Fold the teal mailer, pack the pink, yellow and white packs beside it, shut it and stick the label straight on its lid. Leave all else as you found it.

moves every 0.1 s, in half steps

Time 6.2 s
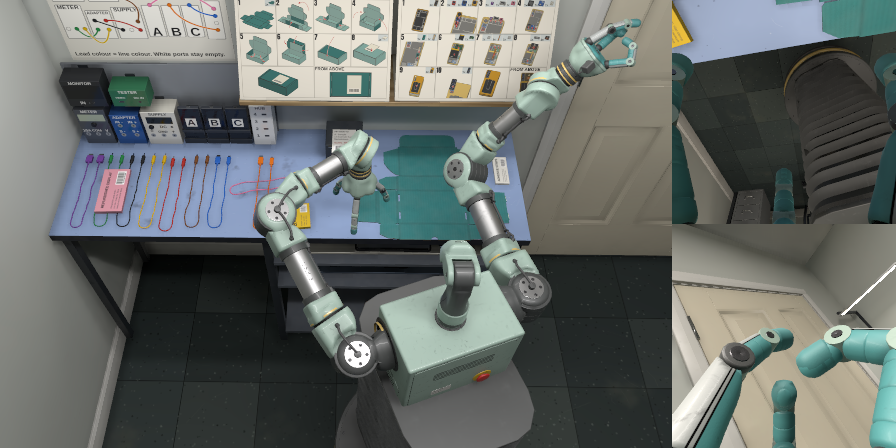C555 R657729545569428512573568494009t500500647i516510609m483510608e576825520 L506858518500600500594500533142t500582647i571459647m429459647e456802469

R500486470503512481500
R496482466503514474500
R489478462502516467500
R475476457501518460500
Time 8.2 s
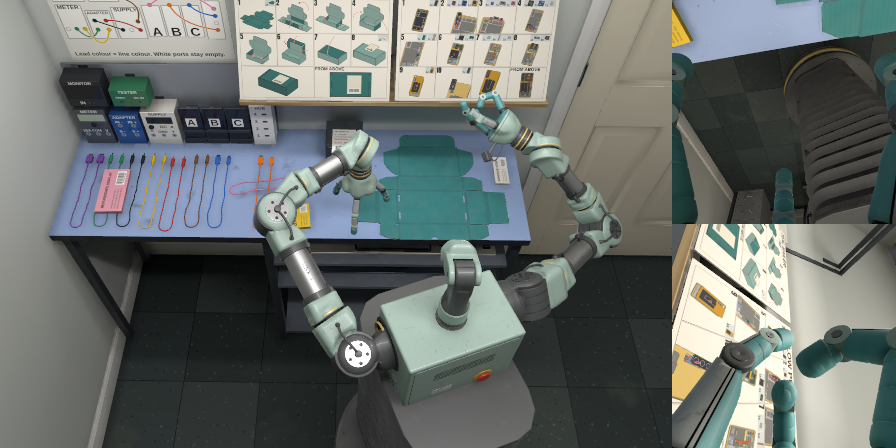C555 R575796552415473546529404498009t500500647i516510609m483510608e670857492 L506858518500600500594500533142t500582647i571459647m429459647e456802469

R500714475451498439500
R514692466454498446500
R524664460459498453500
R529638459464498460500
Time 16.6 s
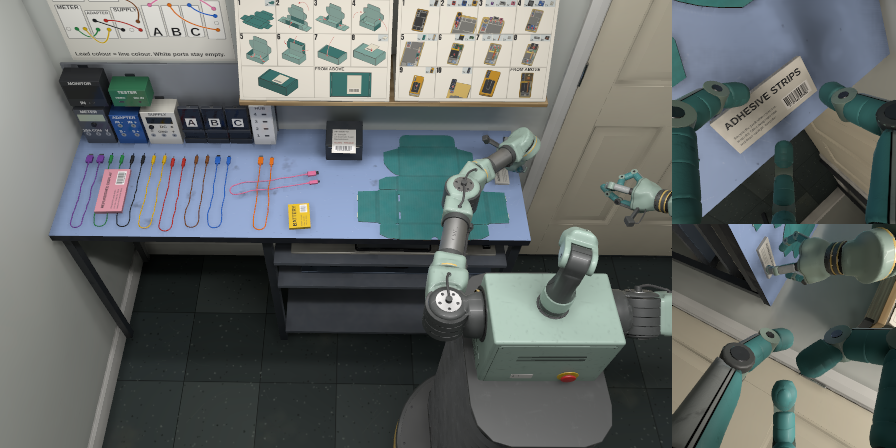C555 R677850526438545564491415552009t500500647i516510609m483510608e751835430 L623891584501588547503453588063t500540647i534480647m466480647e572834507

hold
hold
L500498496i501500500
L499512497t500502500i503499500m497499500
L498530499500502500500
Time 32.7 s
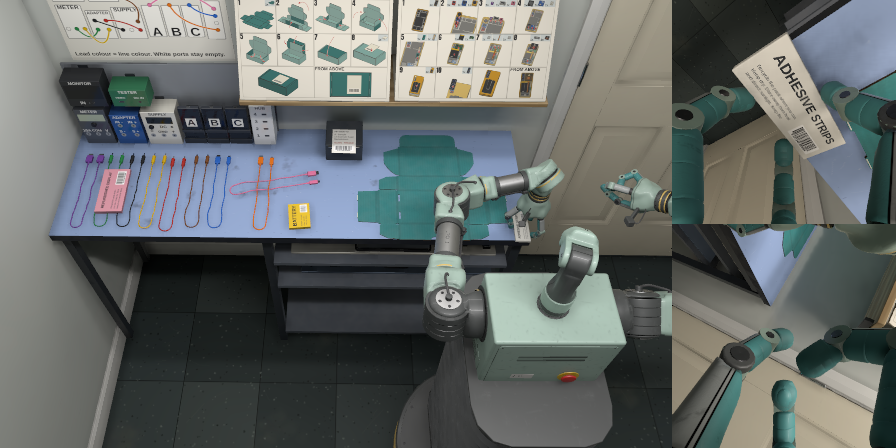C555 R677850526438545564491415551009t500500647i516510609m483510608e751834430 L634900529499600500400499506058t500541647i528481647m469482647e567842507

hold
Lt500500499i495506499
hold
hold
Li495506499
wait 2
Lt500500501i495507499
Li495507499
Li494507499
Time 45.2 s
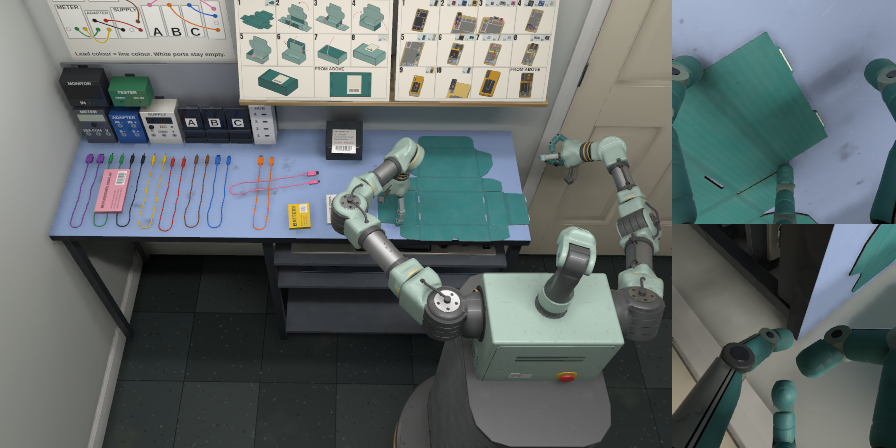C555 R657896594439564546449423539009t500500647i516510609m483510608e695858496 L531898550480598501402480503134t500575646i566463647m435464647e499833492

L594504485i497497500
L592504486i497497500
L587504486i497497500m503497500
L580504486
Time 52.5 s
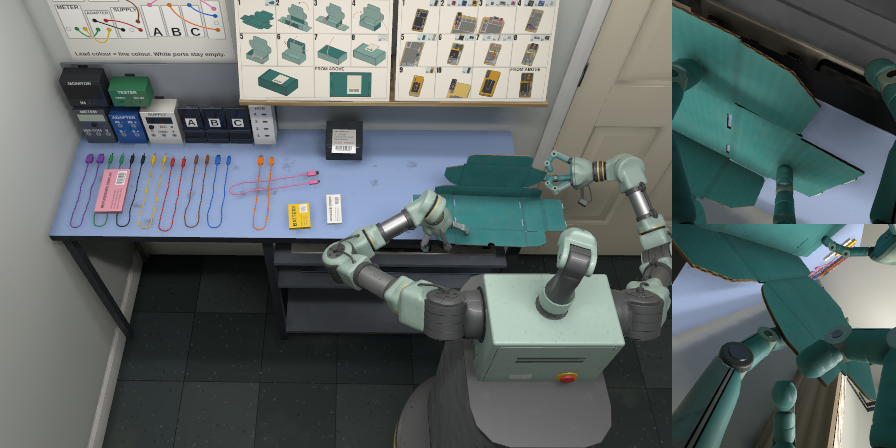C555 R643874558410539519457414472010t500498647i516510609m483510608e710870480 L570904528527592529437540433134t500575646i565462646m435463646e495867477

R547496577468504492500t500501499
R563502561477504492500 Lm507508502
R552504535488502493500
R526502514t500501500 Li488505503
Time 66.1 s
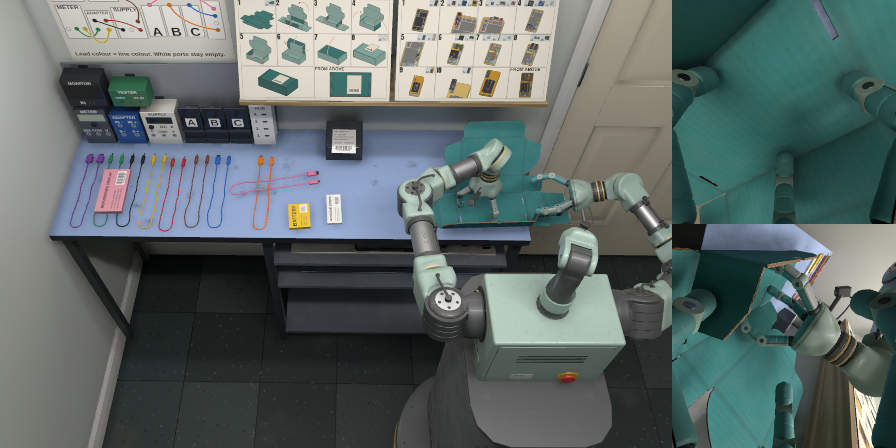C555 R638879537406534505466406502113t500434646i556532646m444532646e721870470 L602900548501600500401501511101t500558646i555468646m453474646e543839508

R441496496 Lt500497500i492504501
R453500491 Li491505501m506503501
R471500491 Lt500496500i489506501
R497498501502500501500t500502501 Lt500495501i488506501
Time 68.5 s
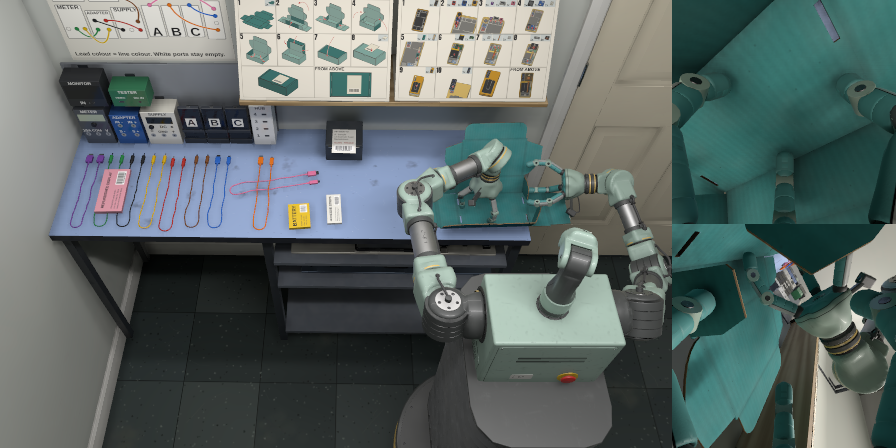C555 R635879551403522514474412459114t500434646i556532646m444532646e704882476 L602899547501600500401501510092t500554647i547473647m453474647e542840508

R462500507 Lt500501500
R490500501t500502501 Li492506501
R533496488 Lm504498501
R572492475499500502500
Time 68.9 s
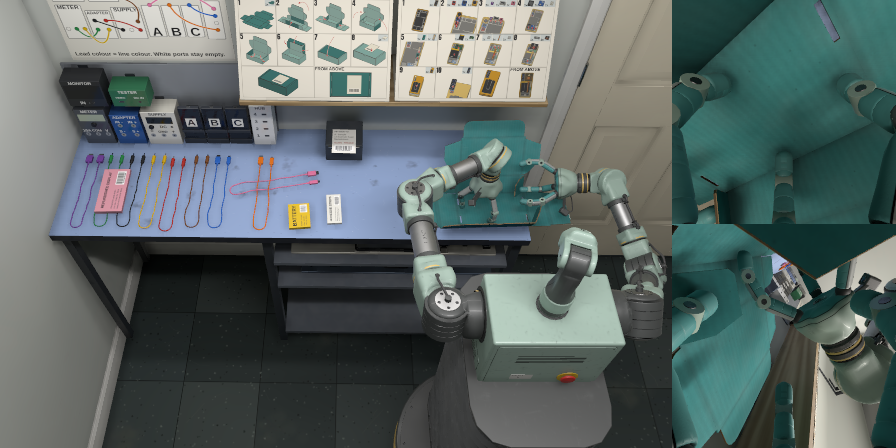C555 R632879552403521514475412459112t500436647i556532646m444532646e703882476 L602900547501600500401501510092t500554647i547473647m454473646e543839508

R602494466 Li492505501m503498501
R615498469493498501500 Lt500502500
R619506482471496498500t500499500
R616508499451494499500 Lm502497501
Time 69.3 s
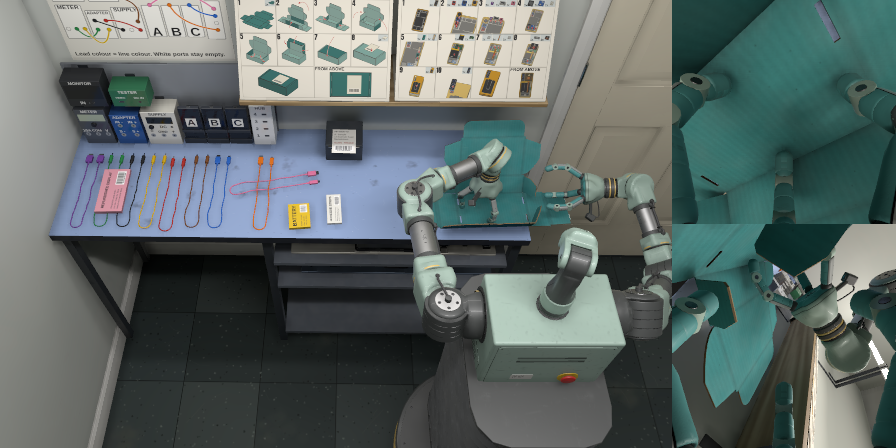C555 R652879546403522512475410464112t500436647i556532646m444532646e714878470 L602899547501600500401501510092t500554647i547473647m454473647e542840508

R606508509442492498500e511432547 Li493505501
R596508511446492498500e487440559 Lm502497500
R575508508455494499500e469456558
R543506505e473472542 Lt500502499m502496500
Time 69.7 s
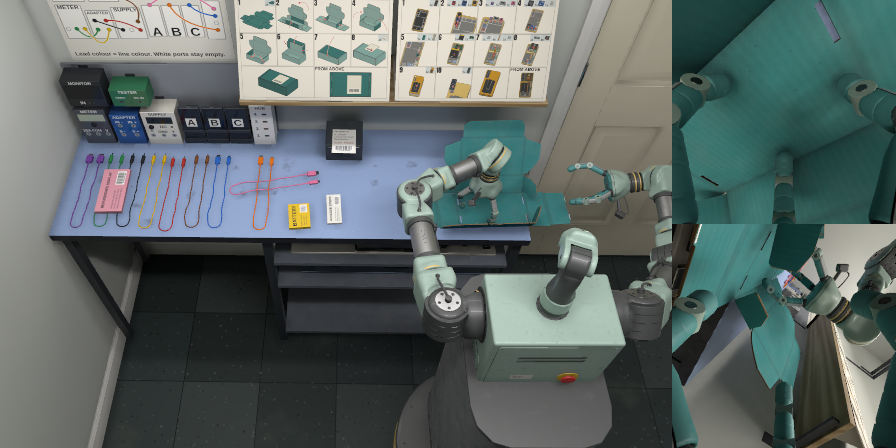C555 R671881548403524500476403495113t500435647i556532646m444532646e715867479 L602900547501600500401501510092t500554647i547473647m454473646e542840508

R513502500488498498500e483488523 Li494504501
R498500499 Lt500502500m501496501
L495522497t500500501
hold
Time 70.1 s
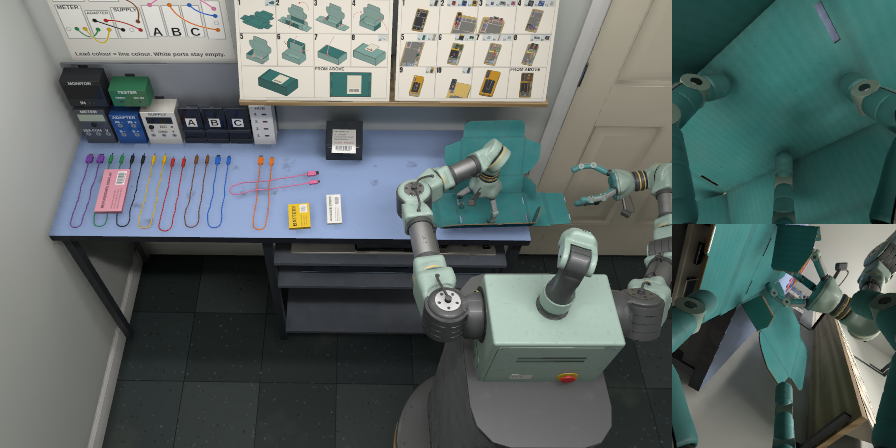C555 R673882548403525498475403500113t500435647i556532646m444532646e713866481 L601900547502600500401502510093t500556646i547473647m453473646e542840508

hold
Li495504501m500496501
Lt500499500
R494498499
hold
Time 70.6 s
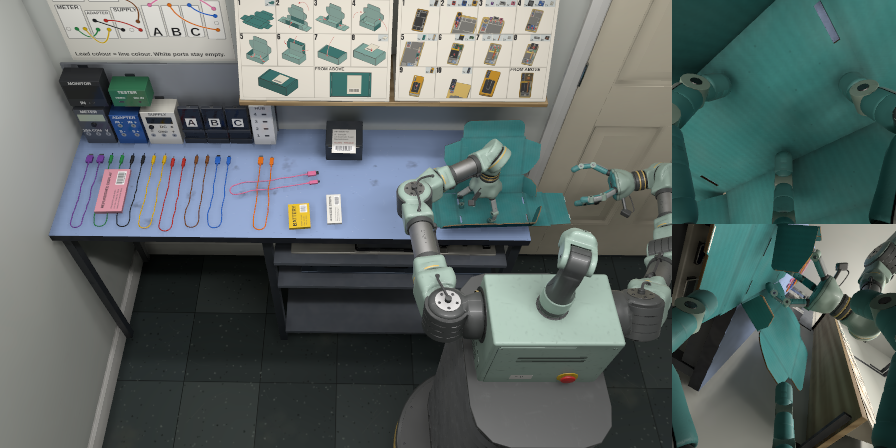C555 R673882548403525498475403500113t500435647i556532646m444532646e713866481 L601900547501600500401501510093t500556647i547473647m454473647e542840508

R494500499
Lt500499500m499496500
Li496504500
hold
Li496504501m498496501
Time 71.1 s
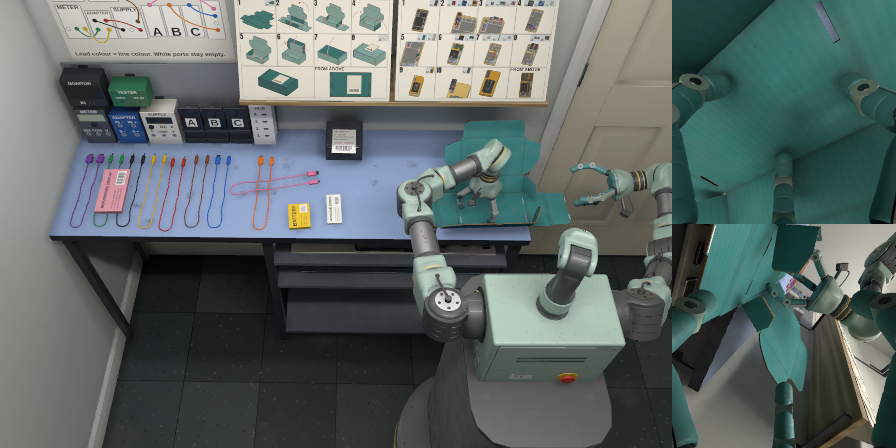C555 R672882548403525498475403500113t500435647i556532646m444532646e713866481 L601900547501600500400501510093t500555646i547473646m453472646e542840508

R494512499 Lt500498500
R489538499e476518507
R480552499e467528507 Li497504501
R471550498e469528504
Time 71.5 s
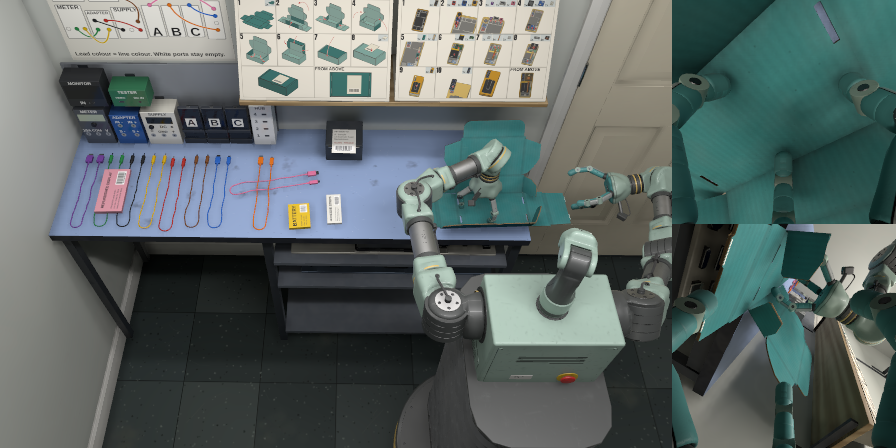C555 R671887548403525498475403500113t500435647i556532646m444532646e710869481 L601900547501600500401501510093t500555646i547472646m454472647e542840508

R462530498 Lt500498501m497497501
R456512497
R458490498
R470470500
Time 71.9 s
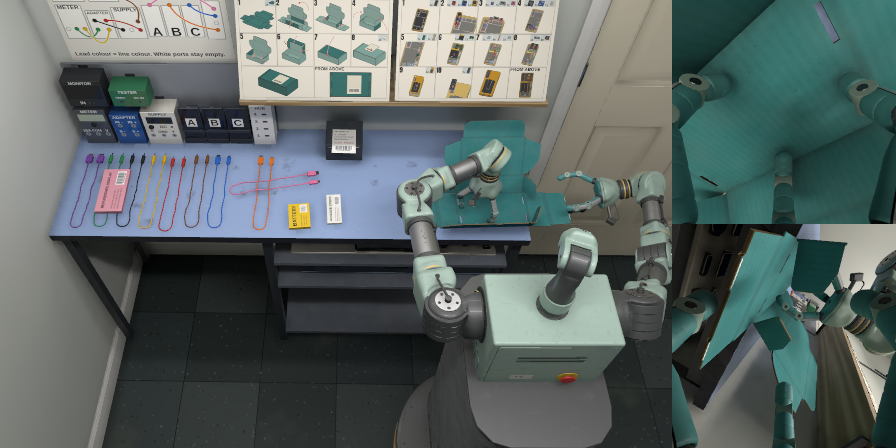C555 R664891548403525498475403499113t500435647i556532646m444532646e707874480 L601900547501600500400501510093t500555647i547472646m454472647e542840508

R473462499 Lt500498500m496496500
R464466499 Li498504501
R449474498
R440476497
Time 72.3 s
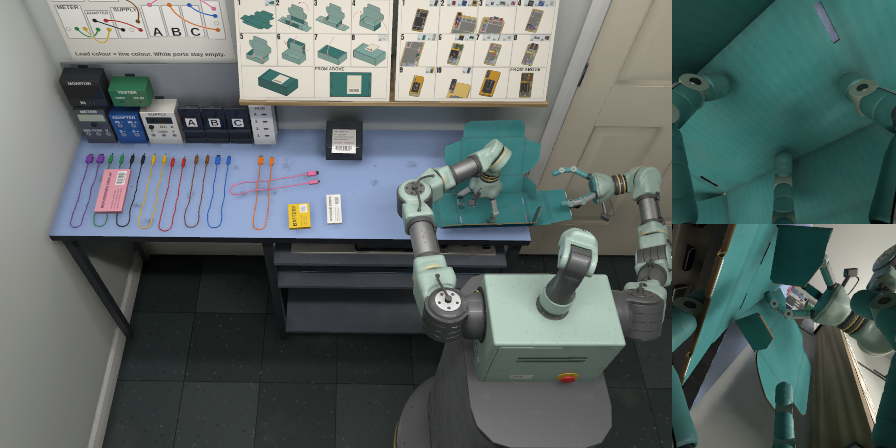C555 R658885548403525498475403500113t500435647i556532646m444532646e707875479 L601900547501600500400501510093t500555647i547472646m453472646e542840508

R437474498501500503500 Lm495497501
R440472497500500504500 Li498504502
R444468499501500512500t500502500
R451466499499500520500t500503500 Li499504502
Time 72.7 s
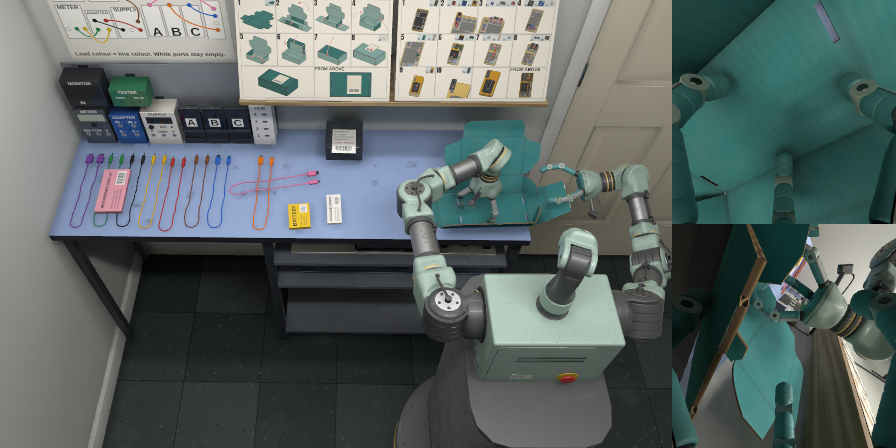C555 R649882547403524498476403500115t500433646i556532646m444532646e704878479 L601900547501600500401501510093t500555647i547473647m453473647e542840508

R455470499500500525500t500504500
R455476499500500525500 Lt500497500m494496500
R454486498499500520500t500504501
R455492499499500511500 Li500504501
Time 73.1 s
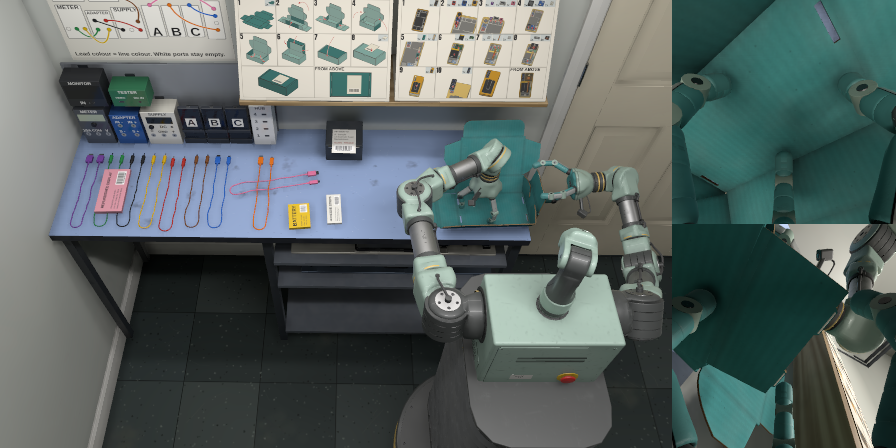C555 R640876547400509498491400500114t500434646i556532646m444532646e699882479 L601899547501600500401501510093t500555647i547473647m453473647e542840508

R466496500
R478498499t500505501 Lm494496500
R503500499
R532504499t500506501 Li501502500
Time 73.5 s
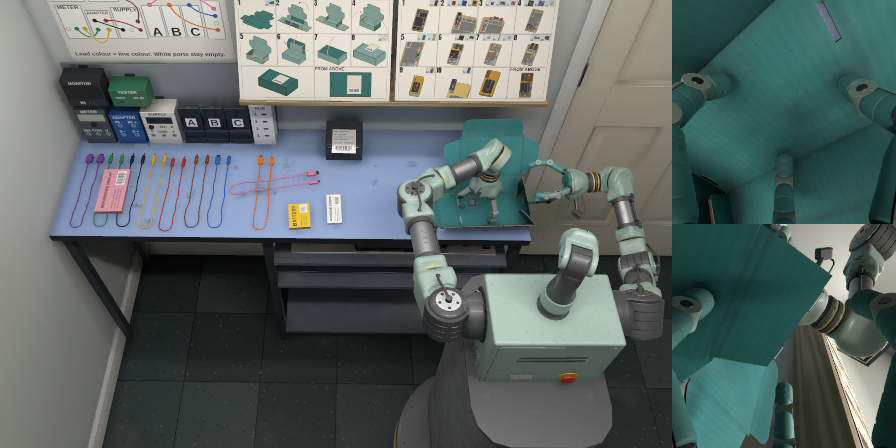C555 R638876547400509498491400500114t500433646i556532646m444532646e698882479 L602899547501600500401501510093t500555647i547474647m452473647e542840508

R565508501500500500500t500506501
R590514501501500494500t500504501 Lt500499500
R581514501500500491500
R547508501t500498500
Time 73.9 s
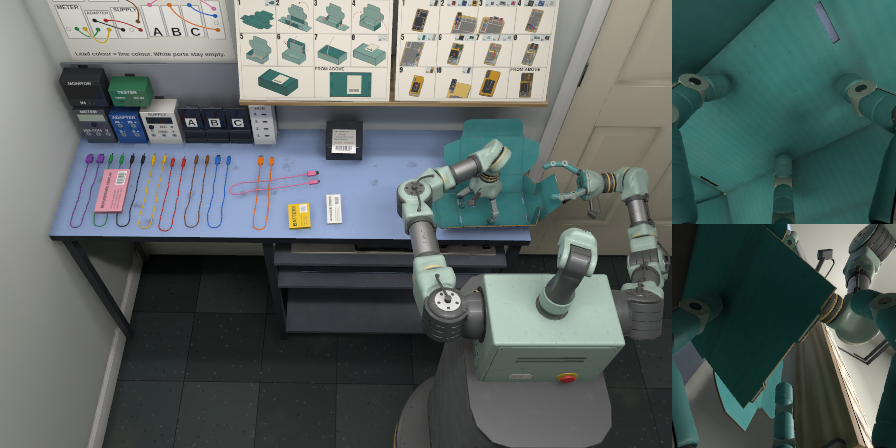C555 R651878548401511498489401500110t500439647i556532646m444532646e704878479 L601900547501600500401501510094t500554646i547472646m452471646e542840508

Rt500497499 Lm495498501
R498498499t500497499 Lt500500499
Lt500501500i501503502
Rt500501500i499500500m501499500
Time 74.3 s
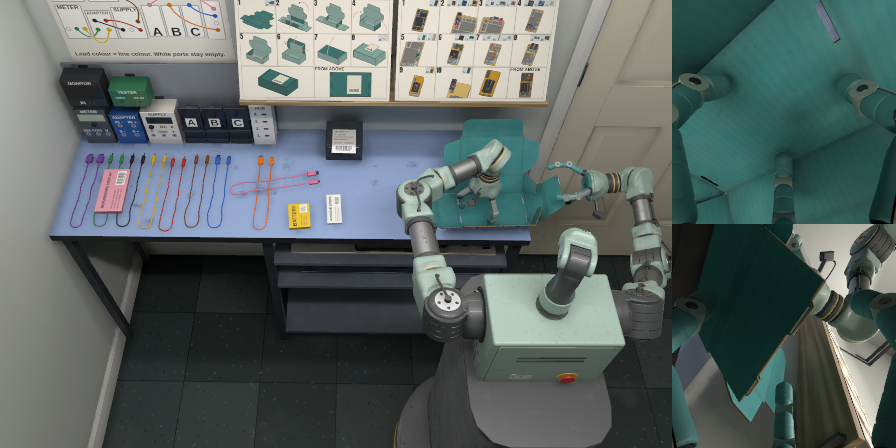C555 R653879547401512498488401500112t500436647i556532646m444532646e705877479 L601900547502600500401501510094t500554646i547473646m452472647e542840508

Rt500510500i491495500m509495500 L495518497i502503502m495498501
Rt500512500i489494500m511494500 L495512497
Ri489494500m511494500 L488510496m496498500
Rt500505500i489494500m511494500 L479510493
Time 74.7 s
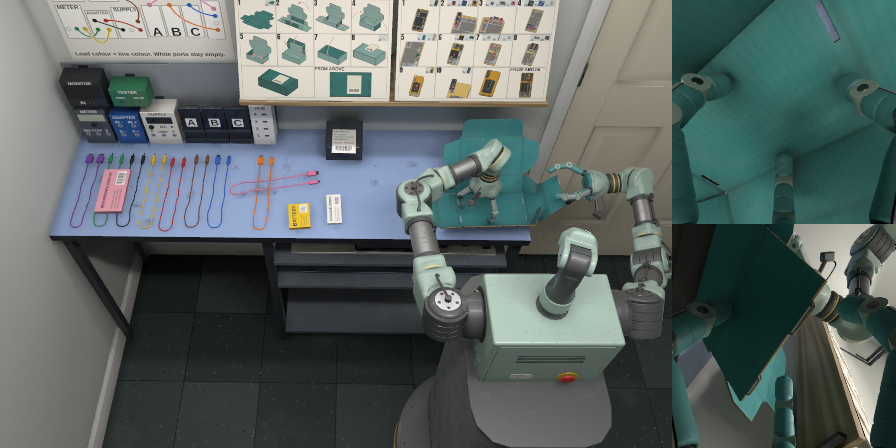C555 R653879548401512498488401500090t500447647i546527646m454526646e705877479 L601899547502600500401502510094t500555646i547473647m452472647e542840508

Rt500503500i489494500m511494500 L468510492
Rt500505500i490494500m510494500 L462510491i503504500m498500500
R517484498502500492500t500507500i490494500m509494500 L466502491i503505500m499501500
R553466499501500480500t500512500i496497500m504498500 L479488493m500502500
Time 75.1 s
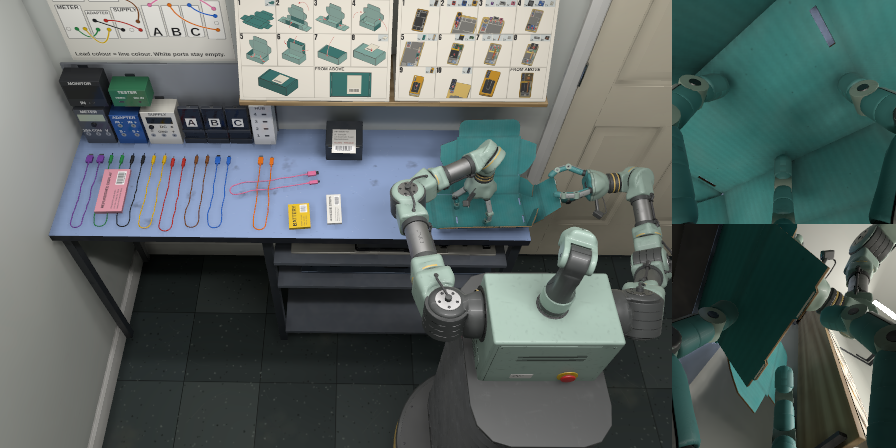C555 R654879548401513498487401500067t500453647i534520647m466519646e706877479 L597899546501600500401501510097t500555646i547471647m449469647e537840507

R556436501501500460500t500512500i496498500m504498500 L488464493i503505500m501503500
R529412497500500436500t500503499i494497499m506497499 L494434494i501501500m503502500
R480410494502500417500t500513496i480488493m520488493 L495414493i498498500m503501500
R448428490504500404500t500505499i495497499m505497499 L490410493i498497500
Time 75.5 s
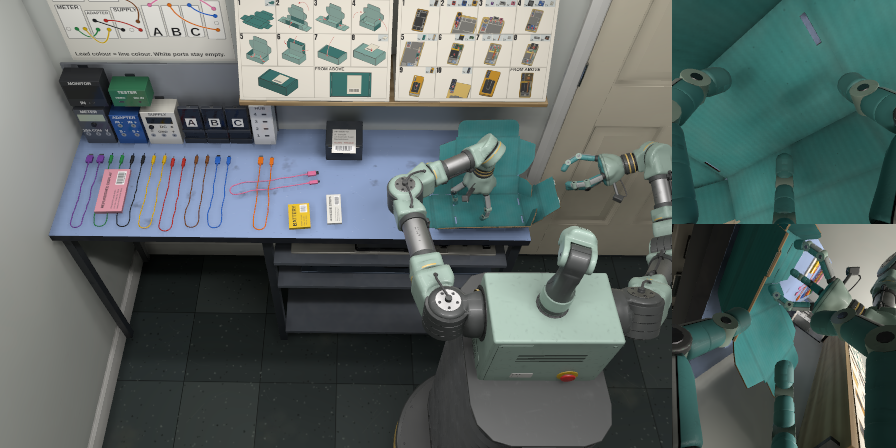C555 R660867548411546498454411499045t500464645i524514645m476514645e715862482 L595891546500600500401500510095t500555646i549475647m451472647e535833507

R426456490503502402500t500515497i488493495m512493495 L472416489500496484500
R417474489501504401500t500496502i511506503m490506503e448390572 L441422487498492461500
R404490494495520411500i510506503m490506503e427406572 L412428482497486442500e354544446
R386502496492546426500 L398430479498484433500
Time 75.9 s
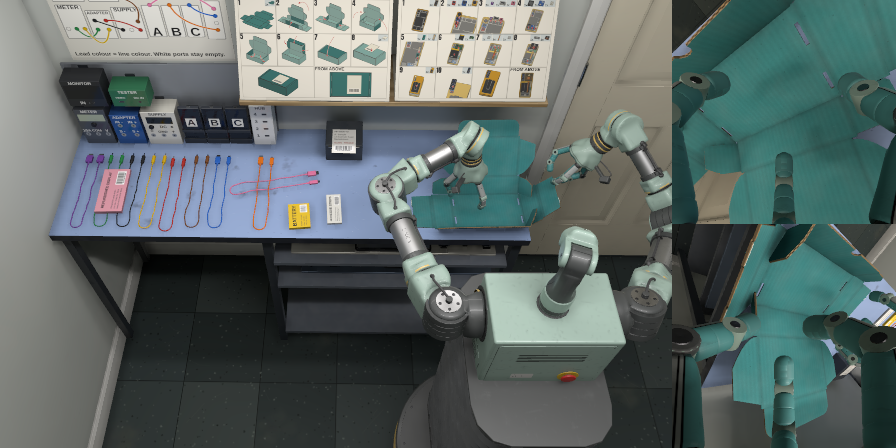C555 R647862547453588500412453502044t500468646i525514645m475514645e708842494 L588876544519598500402519506095t500555646i548473647m452472647e520831503

R374514498492566439500 L402442468498486428500
R368518500493576446500 L414458454498488424500
R384522501495556454500 L420480437500490420500
R406526502499524463500 L424502425502490417500e384612353
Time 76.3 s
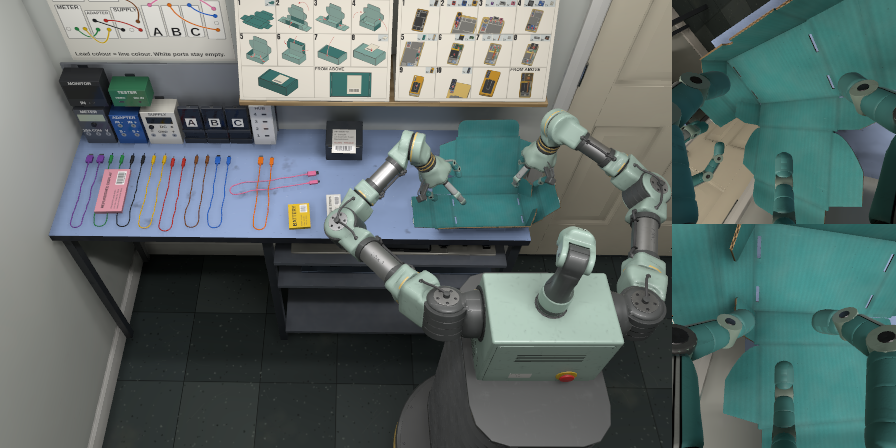C555 R628865547486599507408484537052t500465646i529517646m471517646e687827504 L574868538556583502417556499095t500555646i548473647m452472647e494847486

R437532503500480475500e404508523 L432518420504490420500e399600341
R462538502501440485500e434544512 L444532422504492425500e424588346
R479542500499414493500e459564505 L466546436504494438500
R486544501498402495500e466570500 L496564457502496458500
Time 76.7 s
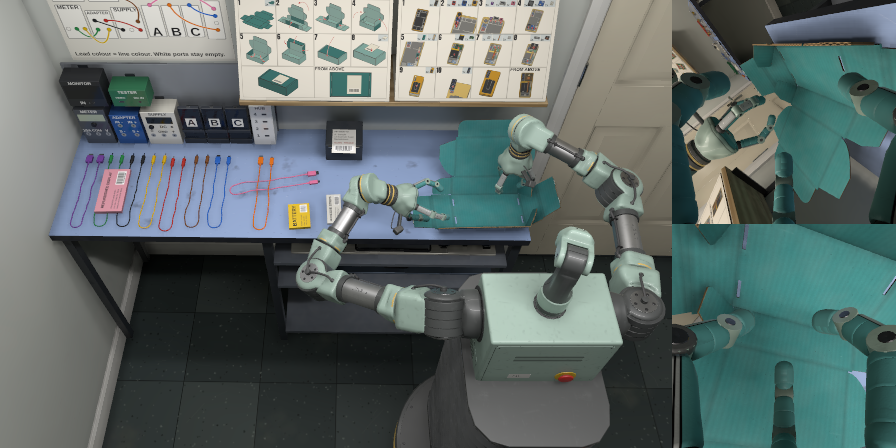C555 R616873548500600506401499515052t500465646i529517646m471517646e674831507 L562871523589544508456590497095t500555646i548473647m452472647e478863458

R486542501498398495500e462570498 L512560477502498476500
R485544503498398495500 L514538491
R487534502500418496500
R494520499501452498500 L502500496
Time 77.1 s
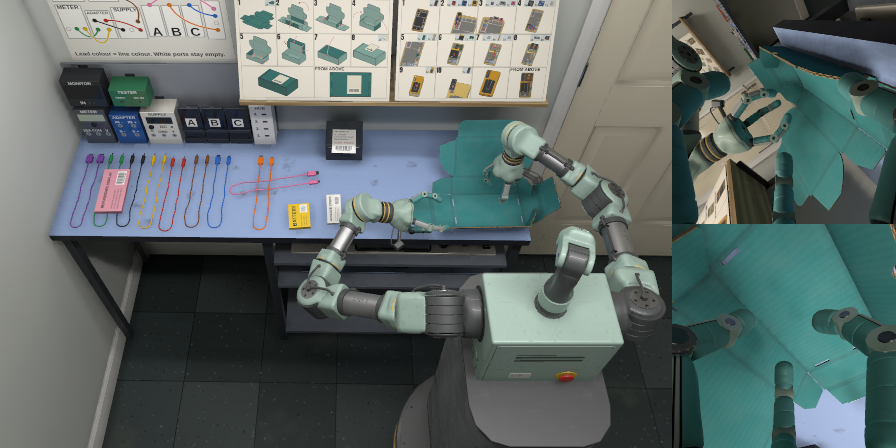C555 R614881549500600505411502455052t500465646i529517646m471517646e669842507 L563879521594534509466594497095t500555646i548473647m452472647e479870452

hold
hold
hold
hold
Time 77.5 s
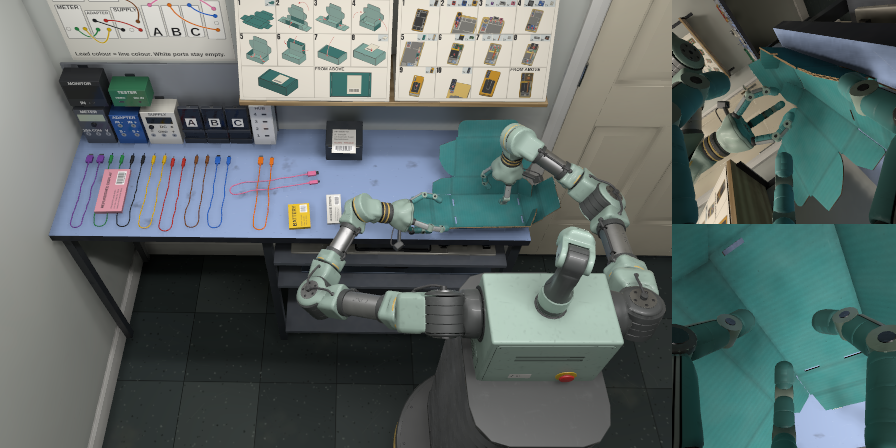C555 R613882549500600505414503448052t500465646i529517646m471517646e668844506 L563879521594534509466594497095t500555646i548473647m452472647e479870452

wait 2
R505496496 L505498498
hold
R506496497
R504496497
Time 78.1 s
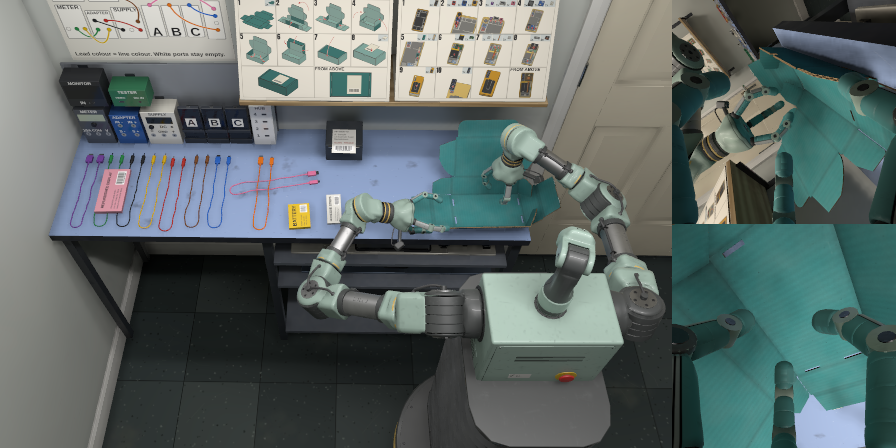C555 R614882549500600505414503448052t500465646i529517646m471517646e669844506 L563879521594534509466594497095t500555646i548473647m452472647e479870452

hold
hold
R505528496t500498500i502501500m498501500 Lt500503500i502498499m498499500
R508558498500502500500i503502500m497501500 Lt500510500i508495499m492495500
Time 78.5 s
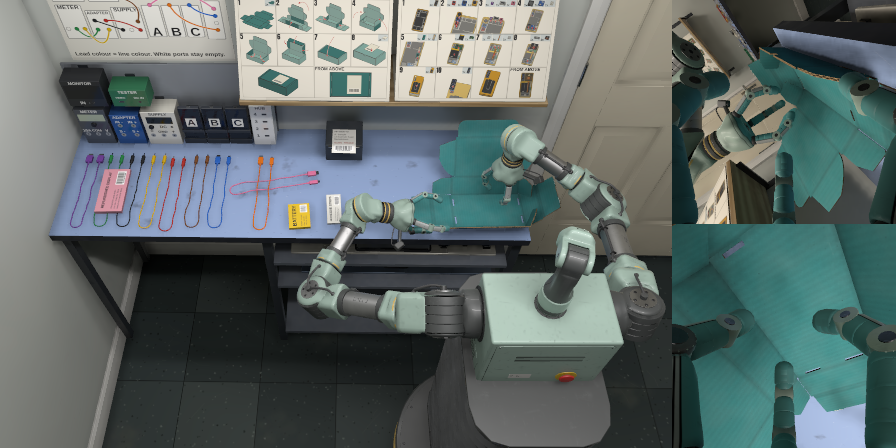C555 R614884549500600505414503448054t500464646i530517646m470518646e669844506 L563879521594534509466594497098t500557646i549472647m451472647e479870452

R511580497 Li508495500
R511578497500502500500 L507500499
R506564497e489560483 L525514500500502500500
R505550496 L546528502500504500500
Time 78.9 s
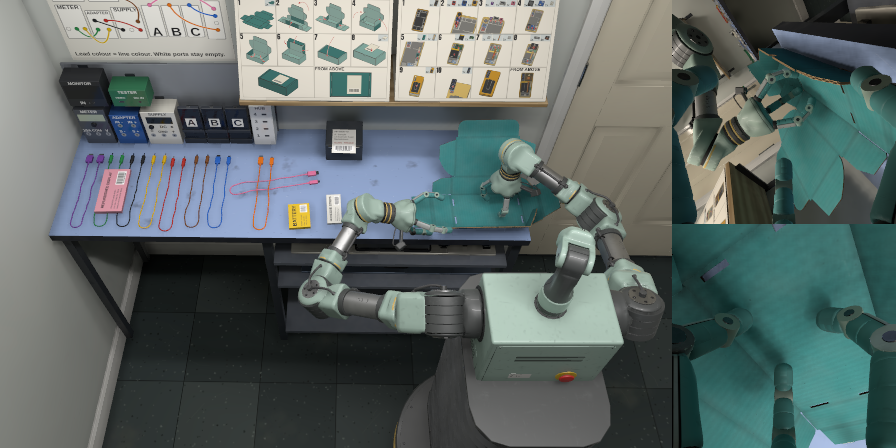C555 R615897549500600505414502450058t500463646i532519646m468518646e669856503 L565880521594534509466594497113t500565646i556468647m444468647e480871453

R502538496 L560526507
R504534497 L558510515
R504532500 L542488532
R504530500i501501503 L524476549
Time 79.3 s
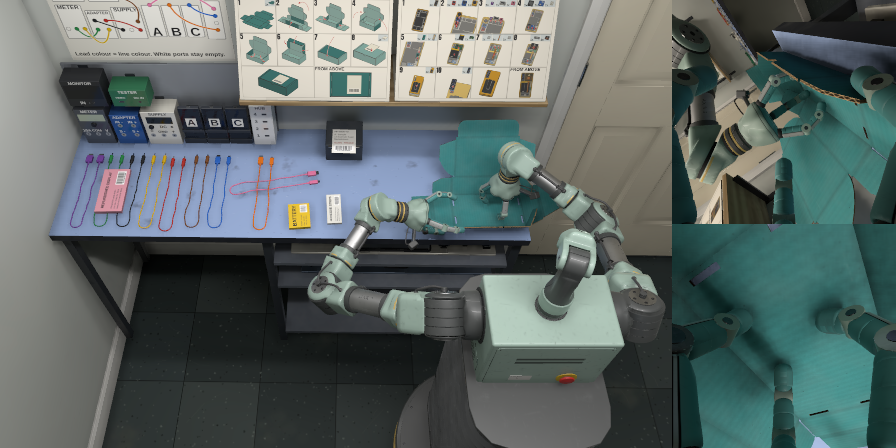C555 R615900548499600505414502449057t500463646i532518644m468518646e668859502 L575882524594534507466594498114t500565646i556468647m444467647e486875459

Rt500502500i499500503m503499500 L522472557
Rt500506499i494497501m508496498 L531472553
Rt500511498i489494500m514493497 L549478540
Rt500511497i487494499m513493496 L558482527
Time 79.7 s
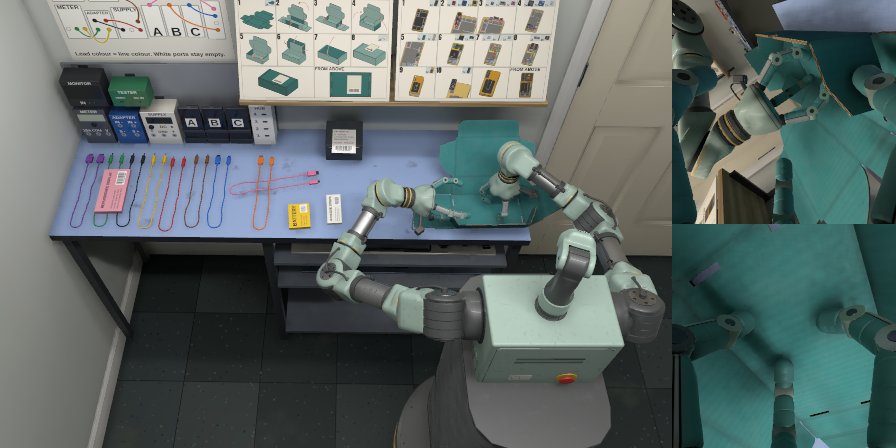C555 R615900548500600504414502449047t500468645i532518643m477513644e667859502 L580878533594534507466594498115t500566646i556468647m444467647e492874468

Rt500508499i488494500m506496499 L560492512
Rt500501500i491495501m498501501 L551498502t500498501
Rt500496502i496498503m494503503 L533502497
Rt500494502i500500503m494504502 L513500500
